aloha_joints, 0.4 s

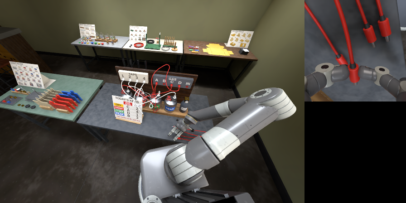R joints 77 58 37 134 -107 21 -89, 376 -169 821, 17 16 -97, -67 74 0, 12, tips 0 -21 158, 30 106 171, 0 14 161, -30 96 176. Torso joints 865. Base. Camera 15 142 1729, 62 -12 -77, -19 -98 0
[1.346, 1.016, 0.654, 2.336, -1.873, 0.361, -1.555, 0.08, 0.000, -0.021, 0.158, 0.030, 0.106, 0.171, 0.000, 0.014, 0.161, -0.030, 0.096, 0.176, 0.865, 0.000, 0.000, 0.000]

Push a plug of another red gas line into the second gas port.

[1.294, 0.950, 0.654, 2.343, -1.772, 0.380, -1.628, 0.00, 0.000, -0.013, 0.154, 0.030, 0.107, 0.171, 0.000, 0.002, 0.154, -0.030, 0.094, 0.177, 0.865, 0.000, 0.000, 0.000]
